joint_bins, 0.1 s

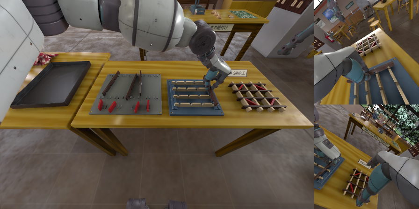R joints 125 90 -64 125 -97 80 -145, 593 -447 240, 0 0 -100, 100 0 0, 119, tips 21 -14 152, 30 130 154, 6 130 155. L joints 140 14 -107 99 99 -36 3, 658 -246 60, 1 -3 -100, -18 98 -3, 0, tips 21 -47 153, 24 -71 155, 9 -55 81. Torso joints 286. Base. Head 3 52. Camera 251 3 420, 61 3 -79, 4 -100 0

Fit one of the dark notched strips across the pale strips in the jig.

128 128 128 128 128 128 128 255 128 128 128 128 128 128 128 128 128 127 129 128 128 126 130 129 0 128 128 128 128 128 128 128 128 128 128 128 128 128 128 128
